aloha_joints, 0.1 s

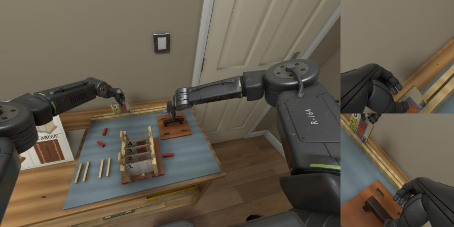R joints 105 34 -124 99 59 -45 75, 591 -122 95, -1 0 -100, 99 16 0, 36, tips 13 15 104, 18 63 105, 3 64 105, -11 64 102, -23 66 92. L joints 94 21 -115 51 98 -33 28, 734 135 117, 3 -16 -99, -99 15 -6, 22, tips 13 -22 105, 17 -56 105, 3 -56 105, -10 -57 102, -23 -58 91. Torso joints 709. Base. Head -12 44. Camera 136 -17 563, 70 -15 -70, -21 -98 0
[1.638, 0.365, -2.007, 0.898, 1.719, -0.581, 0.482, 0.28, 0.013, -0.022, 0.105, 0.017, -0.056, 0.105, 0.003, -0.056, 0.105, -0.010, -0.057, 0.102, -0.023, -0.058, 0.091, 1.825, 0.586, -2.162, 1.720, 1.026, -0.789, 1.306, 0.45, 0.013, 0.015, 0.104, 0.018, 0.063, 0.105, 0.003, 0.064, 0.105, -0.011, 0.064, 0.102, -0.023, 0.066, 0.092, 0.709, 0.000, 0.000, 0.000, -0.210, 0.769]

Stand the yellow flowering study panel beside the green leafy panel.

[1.619, 0.361, -2.008, 0.890, 1.709, -0.567, 0.483, 0.27, 0.013, -0.021, 0.105, 0.017, -0.056, 0.105, 0.003, -0.056, 0.105, -0.010, -0.057, 0.102, -0.023, -0.059, 0.091, 1.825, 0.586, -2.162, 1.722, 1.025, -0.790, 1.307, 0.45, 0.013, 0.015, 0.104, 0.018, 0.063, 0.105, 0.003, 0.064, 0.105, -0.011, 0.064, 0.102, -0.023, 0.065, 0.092, 0.709, 0.000, 0.000, 0.000, -0.209, 0.769]
